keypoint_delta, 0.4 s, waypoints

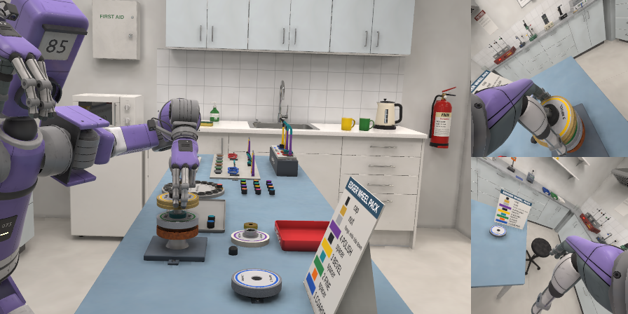R -334 64 778, 0 100 0, 88 0 -48, 96, tips 15 -12 123, 21 106 124, 4 106 125, -13 107 122. L -128 292 1144, -3 100 -2, -20 2 98, 94, tips 15 8 124, 24 -102 125, 6 -100 126, -10 -40 59. Base. Camera 427, 1 17 99, 100 -3 0

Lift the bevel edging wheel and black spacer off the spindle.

R500500501499500499500499499 L500430500503500486497500514t502460502i498522504m500518500r500499499 B500500500
